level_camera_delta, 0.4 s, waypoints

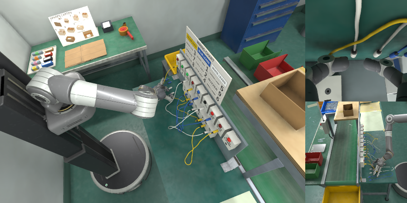R 11 1005 730, 62 66 42, -47 -11 88, 24, tips 0 -24 158, 30 125 157, 0 23 160, -30 125 157. Base. Camera 1781, -11 83 54, 99 13 0

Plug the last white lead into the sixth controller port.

R506519503500500500489t500504500i500500500m500492500r500500501 B500500500
